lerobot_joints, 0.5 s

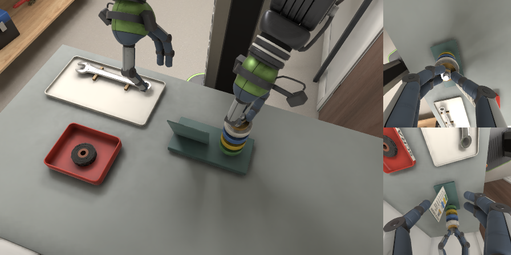R joints 12 0 111 5 -69 -161, 536 -270 185, 12 27 -96, -91 42 0, 63, tips 0 -41 146, 12 40 146, -12 39 146. L joints -29 26 74 6 -60 170, 615 -83 164, 0 0 -100, 80 -60 0, 11, tips 0 15 144, 12 -12 146, -12 -15 147. Torso joints 803. Base. Camera 922 -187 596, -53 1 -85, -7 100 5
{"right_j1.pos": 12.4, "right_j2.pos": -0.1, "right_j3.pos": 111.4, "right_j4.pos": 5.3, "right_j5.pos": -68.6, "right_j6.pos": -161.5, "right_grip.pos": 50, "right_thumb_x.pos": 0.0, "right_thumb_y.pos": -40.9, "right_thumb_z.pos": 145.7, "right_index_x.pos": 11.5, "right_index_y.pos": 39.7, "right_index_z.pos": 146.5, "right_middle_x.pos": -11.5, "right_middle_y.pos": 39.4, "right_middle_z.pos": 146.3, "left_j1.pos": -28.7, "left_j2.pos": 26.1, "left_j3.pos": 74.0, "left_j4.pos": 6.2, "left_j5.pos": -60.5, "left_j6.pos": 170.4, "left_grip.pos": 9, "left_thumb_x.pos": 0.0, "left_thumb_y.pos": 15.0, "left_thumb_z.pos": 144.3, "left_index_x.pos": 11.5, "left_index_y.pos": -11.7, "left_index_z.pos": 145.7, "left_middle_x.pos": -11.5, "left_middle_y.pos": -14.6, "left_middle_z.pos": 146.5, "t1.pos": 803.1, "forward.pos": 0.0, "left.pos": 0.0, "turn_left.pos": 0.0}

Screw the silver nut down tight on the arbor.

{"right_j1.pos": 12.4, "right_j2.pos": -0.1, "right_j3.pos": 111.5, "right_j4.pos": 5.3, "right_j5.pos": -68.6, "right_j6.pos": -161.5, "right_grip.pos": 51, "right_thumb_x.pos": 0.0, "right_thumb_y.pos": -40.8, "right_thumb_z.pos": 145.8, "right_index_x.pos": 11.5, "right_index_y.pos": 40.0, "right_index_z.pos": 146.5, "right_middle_x.pos": -11.5, "right_middle_y.pos": 38.8, "right_middle_z.pos": 146.3, "left_j1.pos": -24.2, "left_j2.pos": 31.7, "left_j3.pos": 64.9, "left_j4.pos": 34.5, "left_j5.pos": -76.5, "left_j6.pos": 118.2, "left_grip.pos": 0, "left_thumb_x.pos": 0.0, "left_thumb_y.pos": 13.1, "left_thumb_z.pos": 144.4, "left_index_x.pos": 11.5, "left_index_y.pos": -10.2, "left_index_z.pos": 145.3, "left_middle_x.pos": -11.5, "left_middle_y.pos": -9.0, "left_middle_z.pos": 145.0, "t1.pos": 803.1, "forward.pos": 0.1, "left.pos": -0.1, "turn_left.pos": 0.0}
